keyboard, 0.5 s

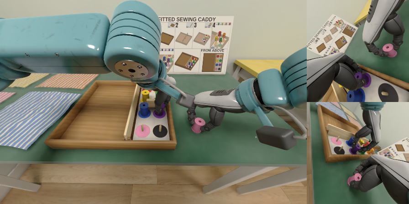R 135 253 185, 0 100 -1, -57 0 82, 19, tips 15 30 124, 22 62 125, 4 65 125. L 27 232 238, -7 100 4, -50 0 -86, 19, tips 16 -28 124, 21 -62 125, 4 -63 125. Base. Head 0 42. Camera 1068, 0 67 74, 100 0 0

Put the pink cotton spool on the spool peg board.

R> x15 L> f1 x14 thumb 0 5 2 index 1 -1 1 middle -1 -4 2
